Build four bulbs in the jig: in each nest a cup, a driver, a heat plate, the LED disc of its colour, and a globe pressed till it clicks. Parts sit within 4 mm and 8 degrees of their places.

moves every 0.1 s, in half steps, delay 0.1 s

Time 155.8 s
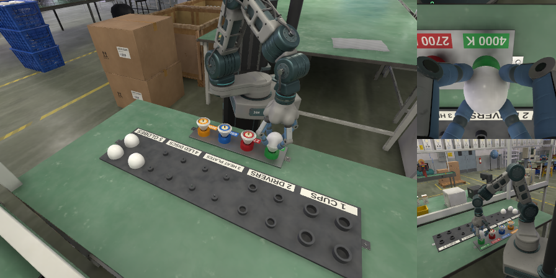C541 R554620386500600499528499404053t500463657i535500657m500535657r464500657e523513437

R500496500t500499500i501500500m500501500r499500500
R500492500t500497500i503500500m500503500r497500500
R500480500t500495500i505500500m500505500r495500500
R498464501t500486500i515500500m500516500r486500500
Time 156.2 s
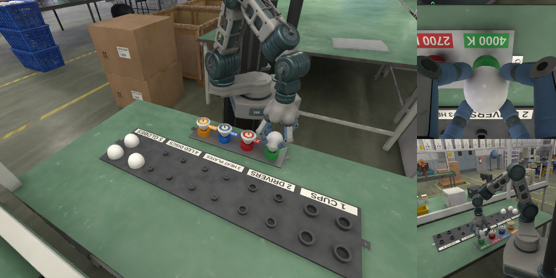C541 R554618386500600500528500404058t500461657i538500657m500538657r461500657e523513437

R493446500t500489500i513500500m500514500r488500500
R482434498m500509500
R453440497
R424458498
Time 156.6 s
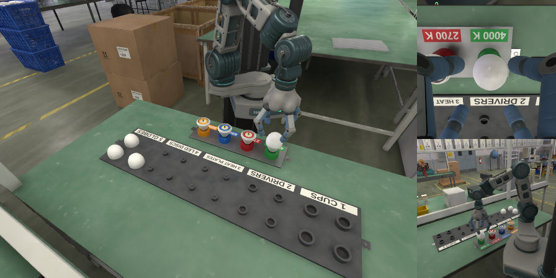C541 R551606386500600499528499404083t500449657i551500657m500551657r449500657e519511442

R403478496
R395492494501500502500
R390500495
R389506496
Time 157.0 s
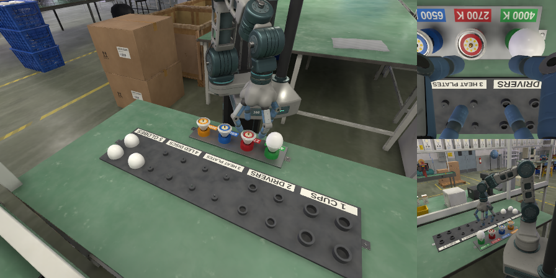C541 R531602385500600500528500404083t500449657i551500657m500551657r449500657e513510449

R389508496
R390510495
R392512494
R392512494e476514490
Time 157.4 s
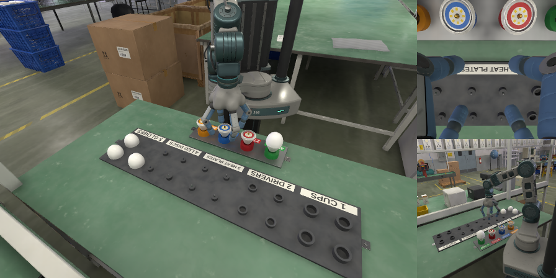C541 R504604384501600500528500404083t500449657i551500657m500551657r449500657e508511450

R390512495
R390514495
R391514492
R392516494
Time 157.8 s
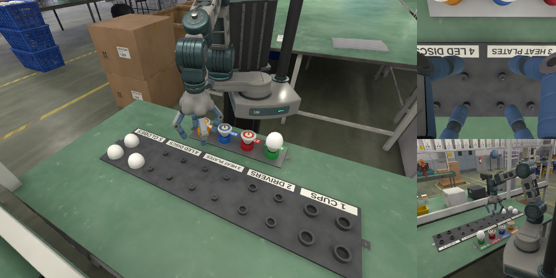C541 R481607383501600500528500404083t500449657i551500657m500551657r449500657e501514446

R392514497
R392516494
R391518492
R392518494
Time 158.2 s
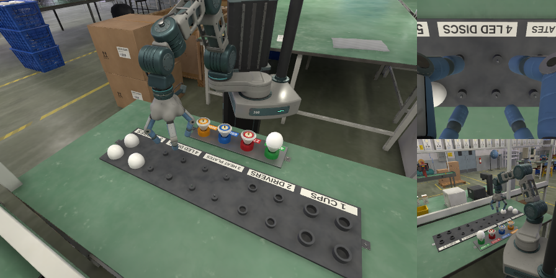C541 R460610382501600500528500404083t500449657i551500657m500551657r449500657e494517442

R392520494e445540471
R394524493e443546472
R398530495
R408534492
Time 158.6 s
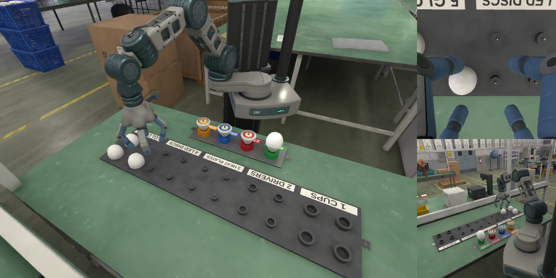C541 R437615382501600500528500404083t500449657i551500657m500551657r449500657e482526435

R435538492
R465536496
R488522497
hold
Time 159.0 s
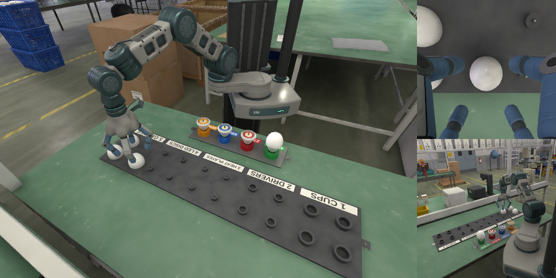C541 R425622381500600500528500404083t500449657i551500657m500551657r449500657e472534429

R502500499
hold
hold
hold
R500520500t500505500i495500500m500495500r505500500
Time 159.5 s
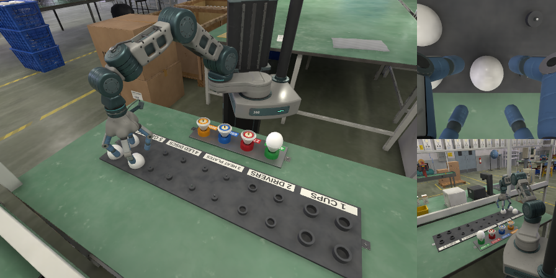C541 R425622381500600500528500404083t500449657i551500657m500551657r449500657e473534430

R500538500
R500546500m500495500
R500544500t500504500i496500500m500495500r504500500
R500536500t500504500i496500500m500495500r504500500
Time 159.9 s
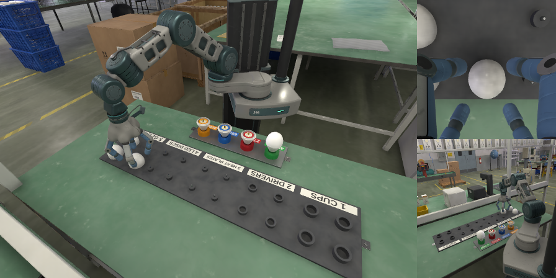C541 R425629381500600500528500404075t500453657i547500657m500547657r453500657e472536428

R500526500t500504500i496500500m500495500r504500500
R500514500t500504500i496500500m500495500r504500500
Rt500504500i496500500m500495500r504500500
Rt500504500i496500500m500495500r504500500
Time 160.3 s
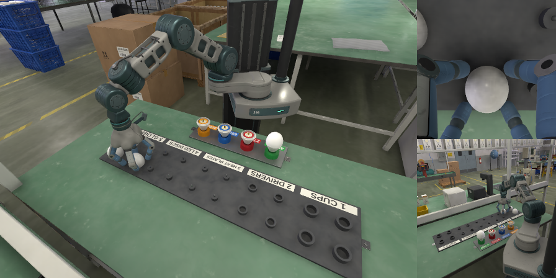C541 R425635381500600500528500404064t500458657i543500657m500541657r457500657e470539427

Rt500504500i496500500m500495500r504500500
Rt500504500i496500500m500495500r504500500
Rt500499501i496500501m500500499r504500501
Rt500498500i501500500m500500499r504500500
Rt500503499i497500499m500494498r503500499
Rt500510497i487500496m500485496r512500496
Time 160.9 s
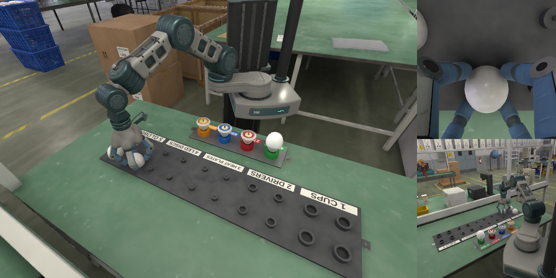C541 R425635381500600500528500404058t500461658i539500658m500538657r463500658e470539427

Rt500515495i478500492m500477492r520500492
Rt500516495i477500491m500475491r522500491
hold
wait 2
R504482502
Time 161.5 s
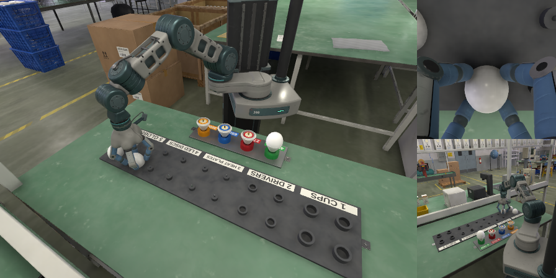C541 R425635381500600500528500404053t500464657i537500657m500535657r465500657e470539427

R512466503
R539454506e528468525
R569452510
R592456515
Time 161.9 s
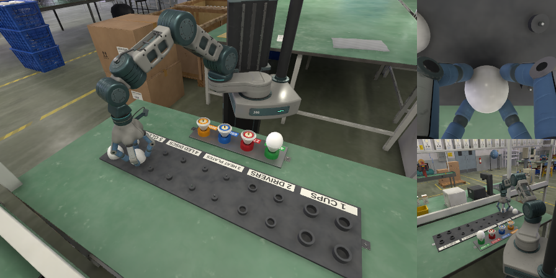C541 R430628382500600500528500404053t500464657i537500657m500535657r465500657e476532432

R605464516
R612470518
R613474520
R613476520
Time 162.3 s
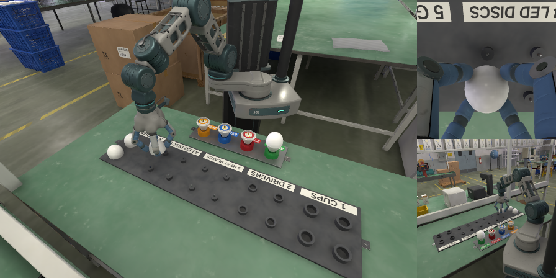C541 R449621385499600500528500404053t500464657i537500657m500535657r465500657e486523438

R613478517
R614478519
R614480519e546480540
R616480517
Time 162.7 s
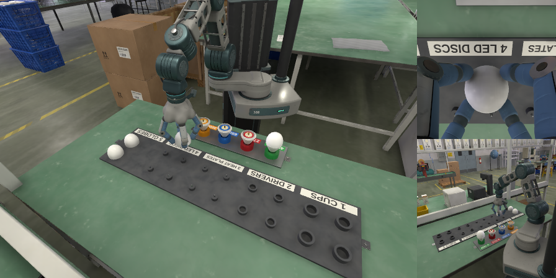C541 R476615389499600499528500404053t500464657i537500657m500535657r465500657e501514449

R614482519
R615484516
R615486516
R616488517
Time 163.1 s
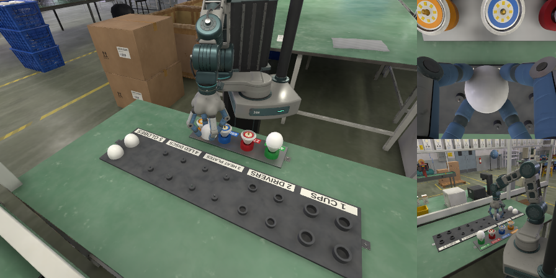C541 R497612393499600500528500404053t500464657i537500657m500535657r465500657e507511455

R616492517
R612500518
R603510517m499475490r521500492
R574522511
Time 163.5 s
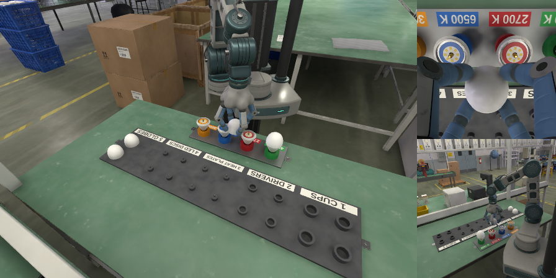C541 R522611397499600500528500404053t500464657i537500657m500535657r465500657e511510459

R541530505
R517522503
hold
hold
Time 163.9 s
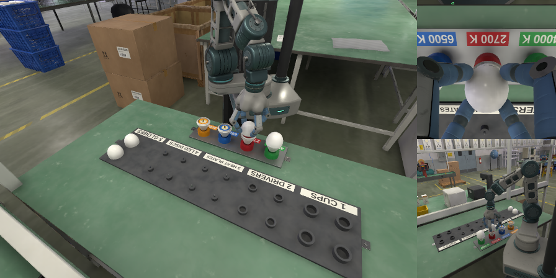C541 R533616399499600500528500404053t500464657i537500657m500535657r465500657e513510455

hold
hold
hold
R500510500e509504499
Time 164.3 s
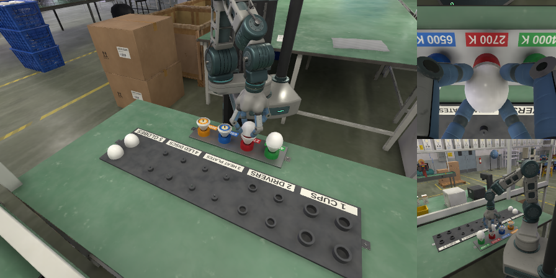C541 R532615399500600500528500404053t500464657i537500657m500535657r465500657e512510455

R500518500
R500520500
R500516497
hold
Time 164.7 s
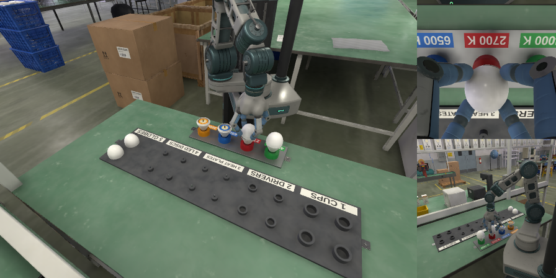C541 R533619398500600500528500404053t500463657i537500657m500535657r465500657e514511453

Rm499475489
hold
Rm499475489
R500504500m499475489
R500508500m499475489r520501492
R500514500m499475490
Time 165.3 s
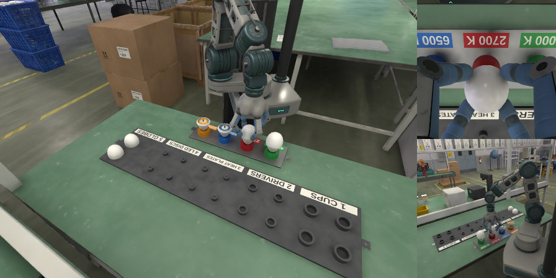C541 R533619398500600500528500404053t500463657i537500657m500535657r465500657e514511453

R498520501m499475490
R498526501m500477491r521500492
R498530501
R500532503
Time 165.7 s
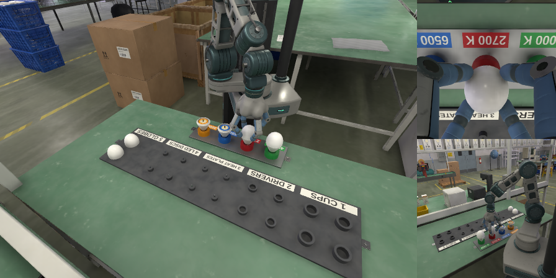C541 R533620398500600499528499404053t500464657i536500656m500535657r465500656e514511452

R500532503
hold
R498518501
R498506504
